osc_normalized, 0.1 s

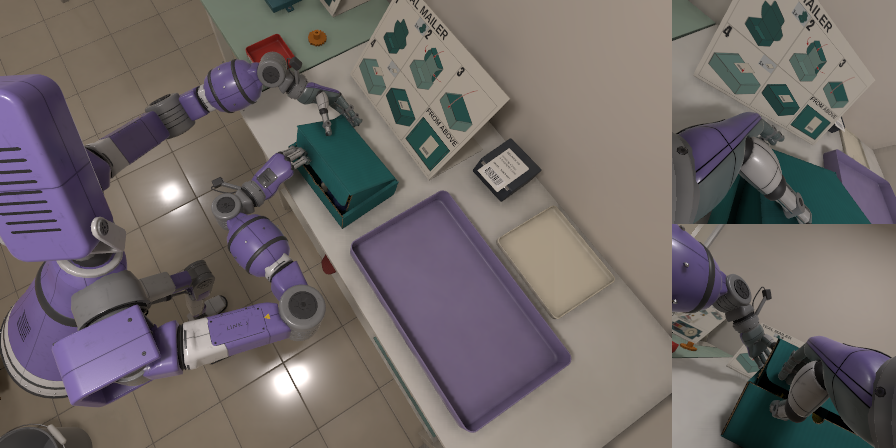R 552 80 101, 69 25 -68, 70 4 72, 33, tips 15 23 124, 21 71 125, 5 71 125, -13 71 121. L 708 96 119, 1 -94 -33, -89 -16 43, 96, tips 17 12 123, 21 -103 125, 4 -106 125, -13 -106 122. Base. Camera 391 -386 1004, 17 28 -95, 86 -52 0

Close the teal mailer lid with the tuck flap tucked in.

[-0.017, 0.004, -0.017, 0.000, 0.000, 0.000, 0.30, 0.000, 0.000, 0.000, 0.000, 0.000, 0.000, 0.000, 0.000, 0.000, 0.000, 0.000, 0.000, -0.007, -0.003, -0.015, 0.034, -0.016, -0.007, -1.00, -0.008, -0.004, 0.004, 0.000, 0.000, 0.000, 0.000, 0.000, 0.000, 0.000, -0.006, 0.004, 0.000, 0.000, 0.000]
